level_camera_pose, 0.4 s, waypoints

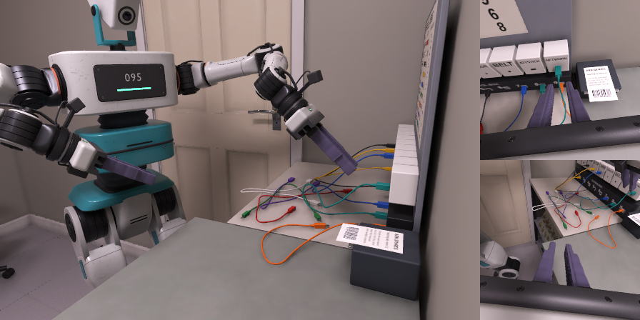R -224 226 679, 70 54 47, 56 0 -83, 19. L 237 212 665, 65 70 -29, -40 0 -91, 25. Base. Camera 1193, -1 27 96, 100 4 0
R444556420570554547556500417019 L559553416565570471460500409025 B500500500

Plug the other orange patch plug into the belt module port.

L537557424569571485479500402022
